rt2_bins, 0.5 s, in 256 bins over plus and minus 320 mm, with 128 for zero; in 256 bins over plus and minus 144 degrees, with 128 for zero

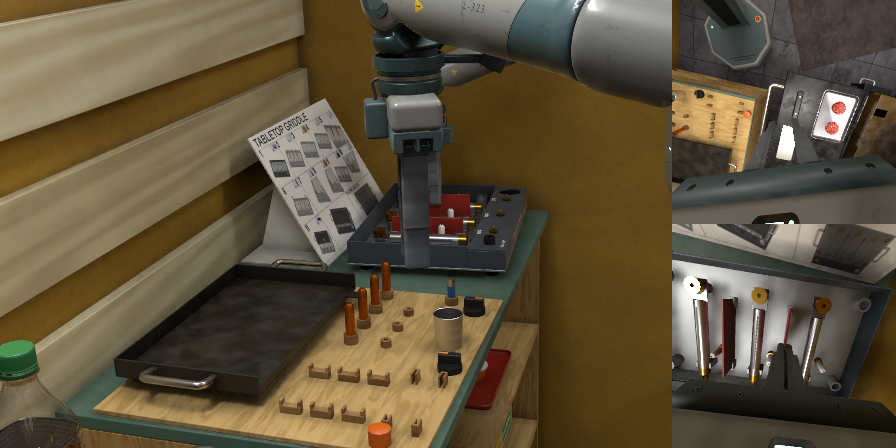R 393 -716 937, -4 2 -100, -30 -95 0, 2. L 542 328 1199, 0 0 -100, 0 100 0, 28. Base. Camera 628 1234 1528, -1 -95 -31, -100 3 -6

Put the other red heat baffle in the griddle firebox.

0 127 128 123 127 127 128 255 128 128 128 128 128 128 200 128 128 128
